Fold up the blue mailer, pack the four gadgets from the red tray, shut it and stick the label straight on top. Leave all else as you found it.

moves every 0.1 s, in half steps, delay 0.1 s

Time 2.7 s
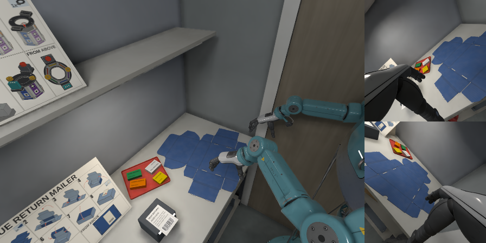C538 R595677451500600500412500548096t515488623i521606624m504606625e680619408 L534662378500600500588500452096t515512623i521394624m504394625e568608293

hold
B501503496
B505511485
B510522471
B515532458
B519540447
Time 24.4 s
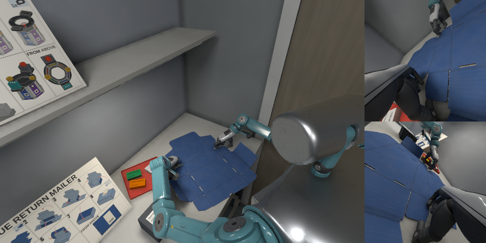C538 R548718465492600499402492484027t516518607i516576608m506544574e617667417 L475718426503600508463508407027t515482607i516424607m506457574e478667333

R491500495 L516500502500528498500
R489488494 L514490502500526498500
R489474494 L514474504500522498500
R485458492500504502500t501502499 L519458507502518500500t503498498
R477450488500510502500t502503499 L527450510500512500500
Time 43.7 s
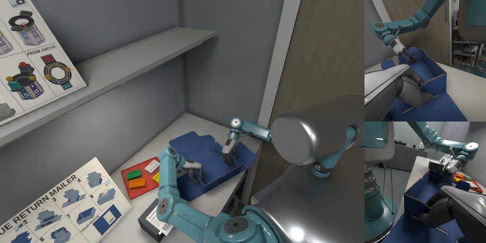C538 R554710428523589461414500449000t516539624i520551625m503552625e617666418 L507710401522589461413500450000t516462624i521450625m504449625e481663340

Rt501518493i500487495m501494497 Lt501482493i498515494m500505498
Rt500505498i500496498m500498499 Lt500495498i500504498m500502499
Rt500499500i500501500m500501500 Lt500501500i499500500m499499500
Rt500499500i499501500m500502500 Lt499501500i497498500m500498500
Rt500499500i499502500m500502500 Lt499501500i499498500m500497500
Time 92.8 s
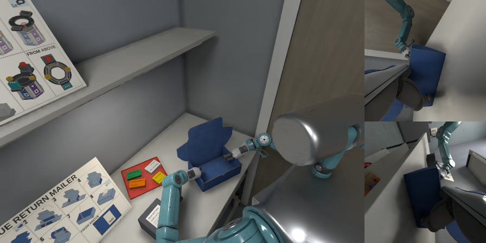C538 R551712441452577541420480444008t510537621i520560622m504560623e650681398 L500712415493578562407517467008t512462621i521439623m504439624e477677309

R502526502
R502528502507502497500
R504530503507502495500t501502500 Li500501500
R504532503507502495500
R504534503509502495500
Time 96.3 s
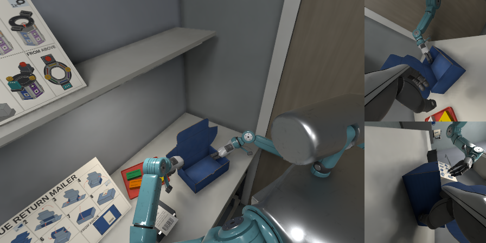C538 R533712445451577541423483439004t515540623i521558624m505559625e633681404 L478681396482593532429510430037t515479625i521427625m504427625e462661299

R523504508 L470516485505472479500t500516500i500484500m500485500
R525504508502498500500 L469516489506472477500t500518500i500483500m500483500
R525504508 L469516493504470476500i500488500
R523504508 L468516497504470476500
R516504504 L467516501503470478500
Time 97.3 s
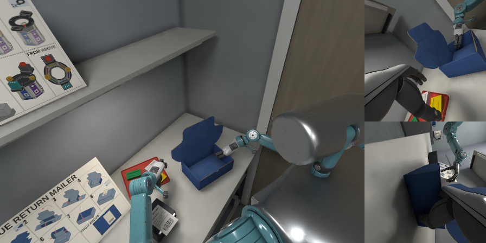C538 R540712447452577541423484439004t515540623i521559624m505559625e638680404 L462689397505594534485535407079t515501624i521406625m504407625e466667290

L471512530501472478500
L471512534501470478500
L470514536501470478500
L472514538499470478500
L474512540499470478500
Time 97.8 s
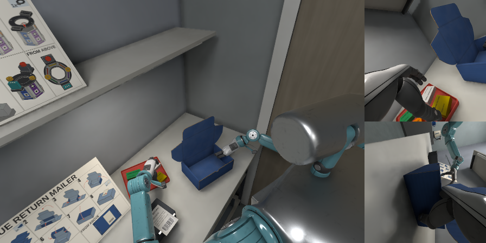C538 R540712447452577541423484439004t515540623i521559624m505559625e638680404 L454692406515591537517535408079t515501624i521406625m504407625e470671299

L475512543499470478500
L477514543499470478500
Rt501521490i500490496m500490495 L479514543499470480500
L481514542499470480500
L482514540497470479500
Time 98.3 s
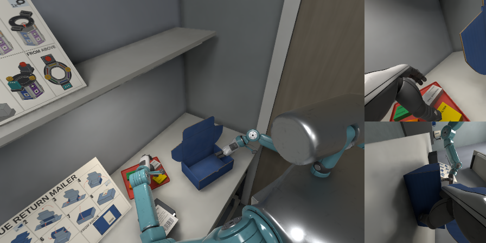C538 R540712447452577541423484439004t515540622i521559624m505559625e638680404 L449696418523588542548527417079t515501624i521406625m504407625e474674311

L482514538497470479500
L484516536497470479500
L489516533497468481500
L492516529497468481500
L492516527497470481500
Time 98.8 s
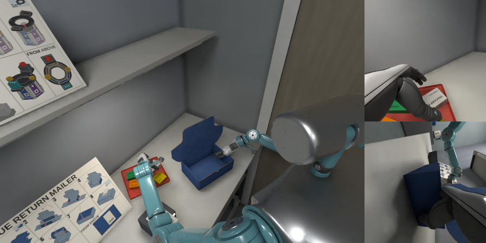C538 R540712447452577541423484439004t515540622i522559624m505559625e638680404 L445700427527584547574513434079t515501624i521406625m504407625e479674323

L490516523498474484500
L496510514500484490500
hold
hold
hold
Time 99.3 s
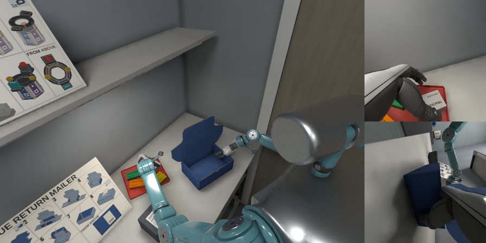C538 R540712447452577541423484439004t515540622i522559624m505559625e638680404 L444702430528582549582506443079t515501624i521406625m504407625e482674327

hold
L498500500
hold
hold
L500500500
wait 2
Rt501511496i499495499m500495498 L498516498t500494500i500505500m500505500
Rt500501500i500499500m500499500 L498530498
Rt500499500i500501500m500501500 L498538500i500505500m500505500
R502504502500498500500t500499500i500502500m500502500 L498540500t500495500i500505500m500505500
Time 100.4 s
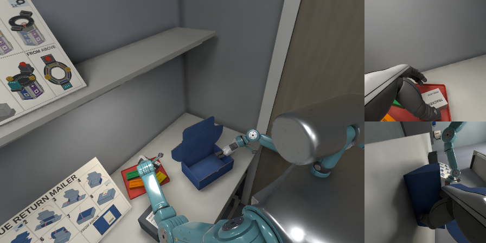C538 R540712447452577541423484439006t515539623i521560624m505560625e638680404 L444706430528582549582506443070t515496624i521411625m504411625e482675327

R505494505498494500500t500498500i500502500m500502500 L500538500t500495500i500505500m500505500
R505478505496490497500t500498500i500503500m500503500 L500532500t500495500i500505500m500505500
R504450503497494495500t500488500i500509500m500508499 L500518500t500495500i500505500m500505500
R504428501497500493500t500485501i500512501m500510500 Lt500495500i500505500m500505500
R512418498495506491500i500509501 L502504498498500500500t500496500i500505500m500505500
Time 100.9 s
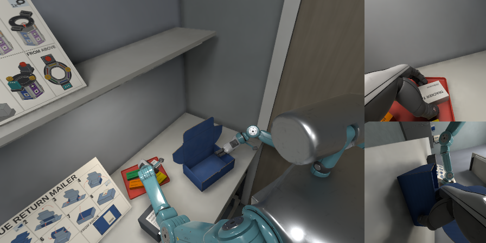C538 R541705447452580537425485436019t515532623i521566624m505566625e638676409 L443712430528582550582506443058t515489624i521418625m504417625e483675327

R521418497491510491500i500503501 Lt500496500i500505500m500505500
R535432495488516488500 Lt500496500i500505500m500505500
R545450495486522486500 Lt500501500i501500500m500505500
R552458494486524486500t500499500 Li500499500m499505500
R554462494486524486500 Lt500499500i500501500m499500500
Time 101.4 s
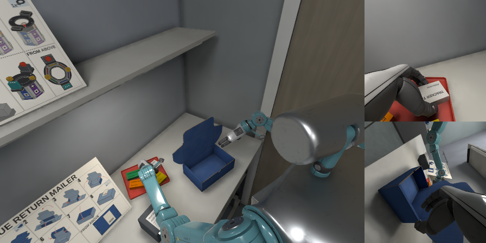C538 R550687446466587535415488448035t515522624i521572626m505572625e645670414 L443712430528582549582506443051t515487624i521421625m505421625e483675327

R547468495486522486500 Lt501494500i500504500m499501500
R537474496490518488500i500501500 Lt501490499i500507499m500502499
R519484497493510493500 Lt501489499i500508499m500504499
R506494499
L500504500t500490499m500505499
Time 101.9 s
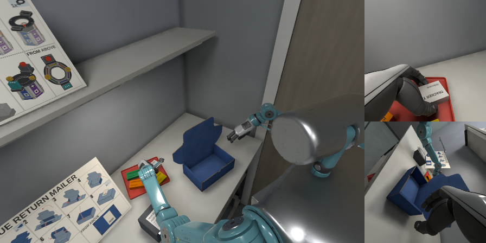C538 R559681445479593531408492463036t515522624i521572626m505572625e649666415 L443712430528582549582506443049t515485624i521422625m505421625e484675327

Li499508499
L500500500
L500484500
L502462498
L506442489
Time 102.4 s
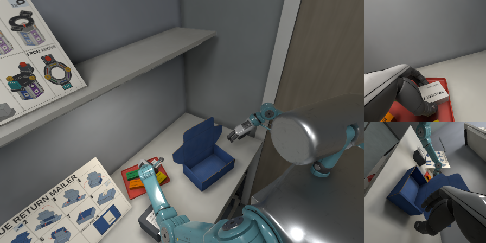C538 R560681445480593531408492463036t515522624i521573626m505572625e649666415 L444709430528583549582506443048t515485624i521423625m504422625e483675327

L512438476502502498500
L524448447506504499500
L538460421510508500500e494532406
L550468411508510499500e496530396
R500500500 L556470413507512497500
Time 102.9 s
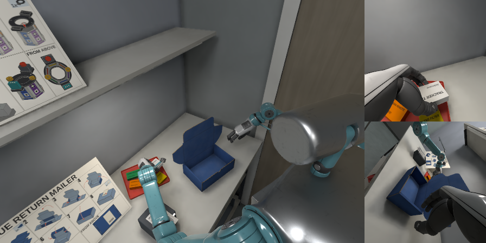C538 R559681445480593531408492463036t515522624i521573626m505572625e649666415 L451696415530580552579509440048t515486624i521423625m504422625e481681309

L563470421505514497500
L570470426505516497500
L579474433502518498500
L586476442500518498500
L595480460496520497500
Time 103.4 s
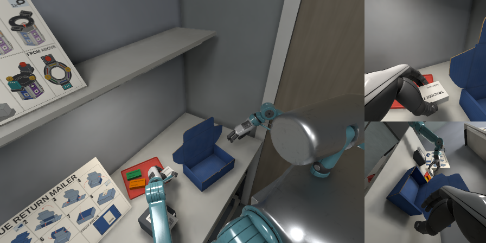C538 R559681445480593531408492463036t515522624i521573626m505572625e649666415 L471689396538578550571510430048t515486624i521423625m504422625e484683289

L601482477496520497500t501489499i500507499m500503500
L604488498496520499500
L605492516496518499500
L599496537496516499500
L593500553496512501500
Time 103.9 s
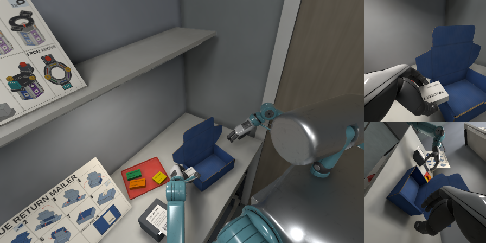C538 R559681445480593531408492463036t515522624i521573626m505572625e649666415 L498686396546579540558507419048t515485624i521423625m504422625e488686293

L587502564496510501500
L580504571496508501500
L573506578498506502500
L568508583498504502500
L566510587500504502500e516480581
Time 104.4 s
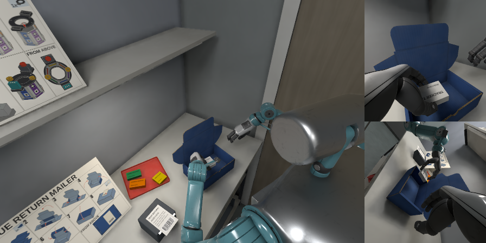C538 R559681445480593531408492463036t515522624i521573626m505572625e649666415 L519687415547582534553505415048t515485624i521423625m504422625e498689317

L560510586500502502500e490466577
L544510571500500502500e486464565
L533508552500500502500e491472547
L518502527e496484526
L505500509
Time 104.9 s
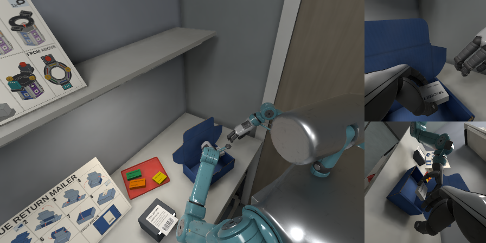C538 R560681445480593531408492463036t515522624i521573626m505572625e649666415 L530689431545583533552505414048t515485624i521423625m504422625e496681332

L498500502
hold
L498504500
L498520498e489500490
L496540497e480498485
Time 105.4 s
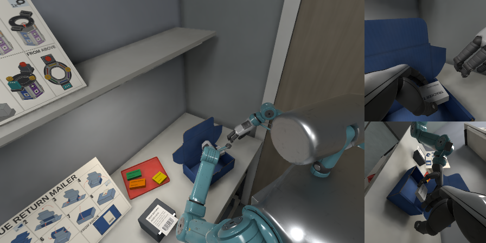C538 R560681445480593531408492463036t515522624i521573626m505572625e649666415 L530691432546583533552506415048t515485624i521423625m504422625e496681331

L494558497e487504480
L496568497e501514478
L500572498e511516479
L500566500e513514484
L500552500e510510487
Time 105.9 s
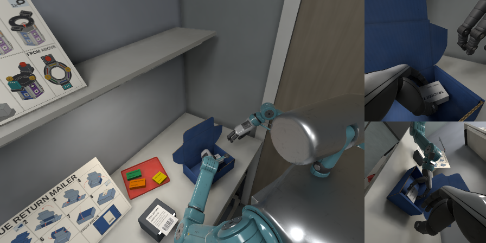C538 R559681445480593531408492463036t515522624i521573626m505572625e649666415 L529708431546583533552506415048t515485624i521423625m504422625e496684326

L500536500
L500518500
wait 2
Lt501494500i500503500m500502500
Lt499500500i500501500m499500500
Lt500501500i500499500m500499500
Lt500501500i500498500m500498500
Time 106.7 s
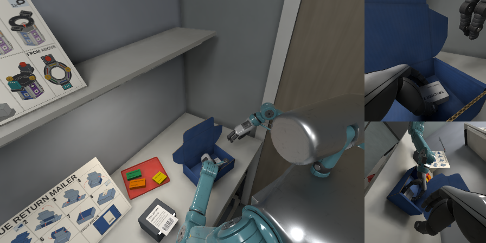C538 R560681445480593531408492463036t515522624i521573626m505572625e649666415 L530713431546583533552506415051t515487625i521422625m504422625e497685325

L500502500t500502500i500497500m500497500
Lt500502500i500497500m500496500
Lt500508500i500492500m500489500
Lt500512500i500487500m499483500
Lt500513500i500486500m499479500
Lm499482500
Lm499487499
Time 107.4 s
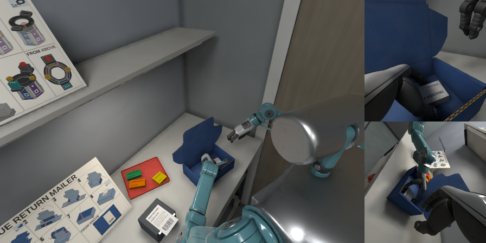C538 R560681445480593531408492463036t515522624i521573626m505572625e649666415 L529713431546583533552506415081t515500625i521406626m504403625e497685325

hold
Lt500497500i500502500m500501500
Lt501493501i500505501m501507501
L500488500t501489501i500507501m501509501
L500466500m500507501
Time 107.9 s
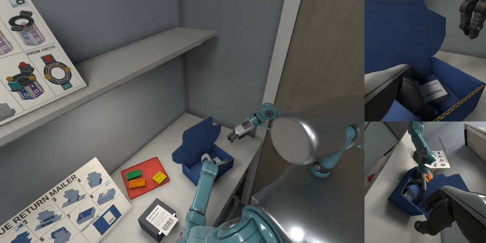C538 R559681445480593531408492463036t515522624i521573626m505572625e649666415 L530713431546583533552505415081t515499625i521407626m504399625e497684325

L500440500t500506499i500495499
L500416500m500501500
L494412487499504504500i500494499
L484424461497512510500e454474499
L469446437496518516500t500501500e437472478
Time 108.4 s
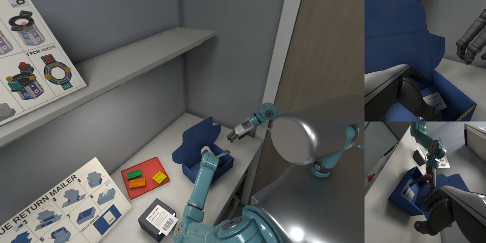C538 R560681445480593531408492463036t515522624i521573626m505572625e649666415 L529695429545584532550506414083t515502624i521404625m504404625e491680328

L460464419495524521500
L455476412494526523500
L449480413494528523500
L442484418497528522500
L435488421499530520500
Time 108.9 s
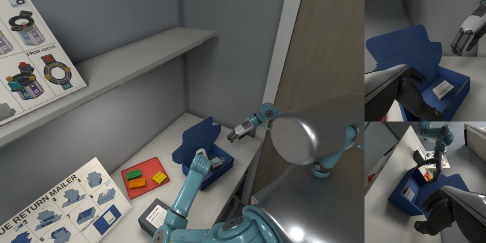C538 R560681445479593531408492463036t515522624i521573626m505572625e649666415 L517686407533592520528511405084t515503624i521404625m504404625e472672313

L426494428501530518500
L419498437505530517500
L413504448507532517500
L407512461508532515500
L402516479508532511500
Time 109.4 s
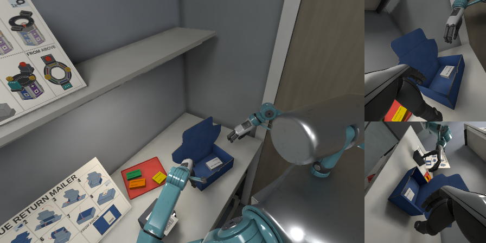C538 R559681445479593531408492463036t515522624i521573626m505572625e649666415 L495686391522596517498517402084t515503624i521404625m504404625e460656290

L400522495508534511500
L403528513506534511500
L408532531504534511500
L418534544502534512500
L427534556498534516500
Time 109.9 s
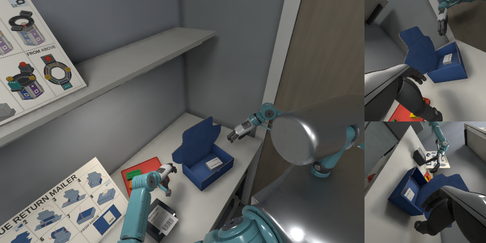C538 R559681445480593531408492463036t515522624i521573626m505572625e649666415 L469692393518597516467521408084t515503624i521404625m504404625e458655296

L437534565493534517500
L449532569491532519500
L462530565489526519500
L471524556489522517500
L482516538492514513500
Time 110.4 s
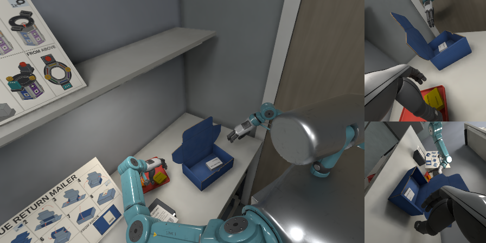C538 R559681445480593531408492463036t515522624i521573626m505572625e649666415 L456701409508600506440510420084t515503624i521404625m504404625e465652328

L491508517497506508500
L496502501
hold
hold
L498516500t500495500i500505500m500505500
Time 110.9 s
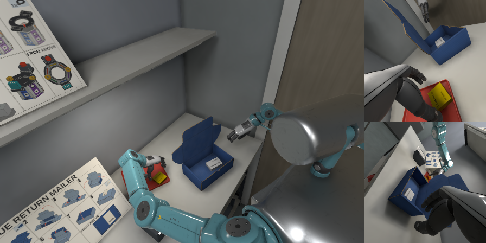C538 R559681445480593531408492463036t515522624i521573626m505572625e649666415 L454702413504600504436505423084t515503624i521404625m504404625e466650332

L496530499
L496538501i500505500m500505500
L498540502t500496500i500505500m500505500
L500536500t500496500i500505500m500505500
L500530500t500496500i500505500m500505500
